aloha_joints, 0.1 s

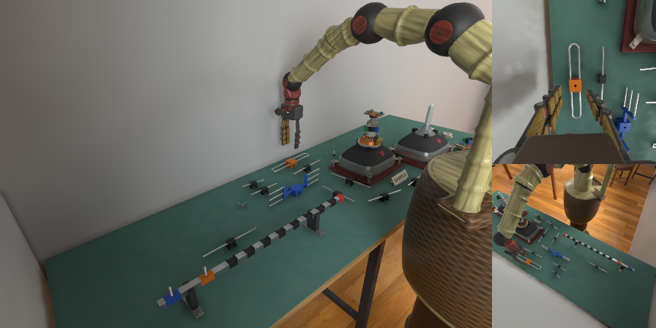R joints -16 60 16 51 0 52 81, 783 214 882, 0 0 -100, -91 -42 0, 54. Torso joints 324. Base. Camera -366 716 1432, 86 -21 -47, -26 -96 -5
[-0.275, 1.039, 0.283, 0.898, -0.001, 0.912, 1.413, 0.41, 0.324, 0.000, 0.000, 0.000]

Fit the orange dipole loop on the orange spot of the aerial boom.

[-0.274, 1.084, 0.293, 0.876, 0.003, 0.870, 1.408, 0.41, 0.324, 0.000, 0.000, 0.000]
